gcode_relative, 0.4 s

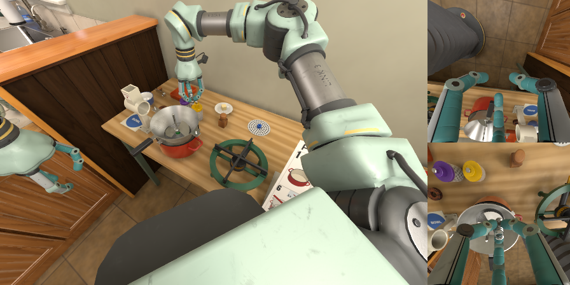R 602 -160 237, 0 0 -100, -100 4 0, 10, tips 0 -12 146, 11 7 146, -12 7 146. L 400 244 249, 0 0 -100, 28 96 0, 43, tips 0 30 146, 25 -15 146, -26 -15 147. Base. Head -24 52. Camera 96 -30 604, 56 -25 -79, -41 -91 0

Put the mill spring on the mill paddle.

T1 G91 G1 X-3.4 Y60.4 Z-5.8 A-0.3 B0.2 C-0.6 S0.0
T2 G91 G1 X-0.1 Y0.9 Z-0.2 A0.0 B0.0 C0.0 S43.2
